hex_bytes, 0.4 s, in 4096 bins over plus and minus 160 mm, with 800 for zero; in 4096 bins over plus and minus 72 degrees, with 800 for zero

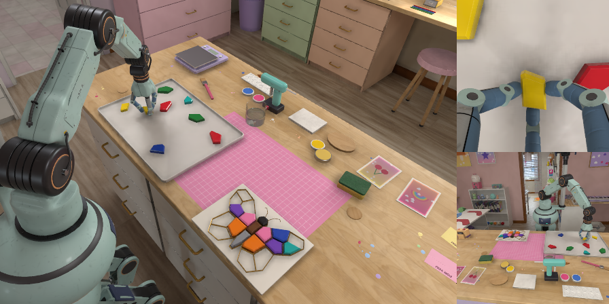R -316 858 1086, 0 100 0, 100 0 -2, 29, tips 0 -23 146, 21 12 146, -18 11 146. Base. Camera 891, 2 71 70, 100 -2 0

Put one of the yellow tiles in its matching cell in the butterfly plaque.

6249D472D800800800E64800800800800800800800800800800800800
